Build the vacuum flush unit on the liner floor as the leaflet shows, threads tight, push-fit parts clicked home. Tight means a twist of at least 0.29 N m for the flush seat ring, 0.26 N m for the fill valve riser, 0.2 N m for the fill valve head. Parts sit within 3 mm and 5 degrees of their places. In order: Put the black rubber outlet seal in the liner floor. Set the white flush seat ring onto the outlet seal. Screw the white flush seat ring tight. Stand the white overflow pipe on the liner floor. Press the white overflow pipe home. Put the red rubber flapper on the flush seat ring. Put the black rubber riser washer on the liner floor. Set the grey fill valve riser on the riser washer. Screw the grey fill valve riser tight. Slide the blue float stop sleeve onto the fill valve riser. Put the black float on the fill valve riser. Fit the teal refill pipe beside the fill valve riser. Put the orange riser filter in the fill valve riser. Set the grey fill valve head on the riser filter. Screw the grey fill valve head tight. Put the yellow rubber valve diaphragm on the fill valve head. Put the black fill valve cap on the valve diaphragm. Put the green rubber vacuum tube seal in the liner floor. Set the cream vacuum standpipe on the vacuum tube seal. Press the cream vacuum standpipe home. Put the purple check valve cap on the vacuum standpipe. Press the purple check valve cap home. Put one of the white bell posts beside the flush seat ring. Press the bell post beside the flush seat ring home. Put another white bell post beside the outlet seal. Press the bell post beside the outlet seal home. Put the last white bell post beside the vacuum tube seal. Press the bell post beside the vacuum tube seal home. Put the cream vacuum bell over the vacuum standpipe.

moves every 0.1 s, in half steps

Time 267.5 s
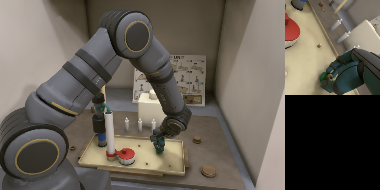C523 R516624407499600501469499595018t513523605i518554606m503554605e492513355

R500514500
R500512500
hold
hold
hold
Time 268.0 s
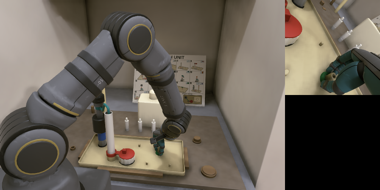C523 R516626407499600501469499595018t513523604i518554606m503554605e493514355

hold
hold
hold
R498500499
hold
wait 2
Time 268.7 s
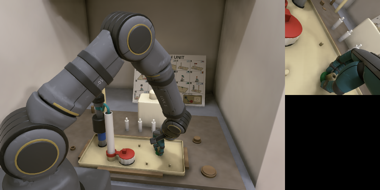C523 R516626407500600501469499595018t513523604i518554606m503554605e493514355

Rt500504499i499498499m500497499
Rt500501500i500499500m500499500
Rt500499500i500501500m500501500
Rt500499500i500502500m500501500
Rt500498500i500502500m500502500
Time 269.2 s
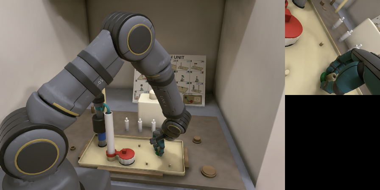C523 R515626407499600501469499595021t513522605i518556605m503556606e493514355

R499494502t500497500i500503500m500503500
R499464502t500494500i500507500m500507500
R496432505t500499500i500502500m500502500
R482420522500504500500t500498500i500503500m500502500
R464424543500508500500
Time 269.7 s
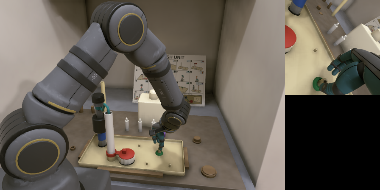C523 R514617408500600501470499595029t513518605i518560606m503560606e489510353

R442426574499512502500t500499500i500501500
R423420600499514502500
R410410615498516499500
R403404625498518499500
R399404629500518500500
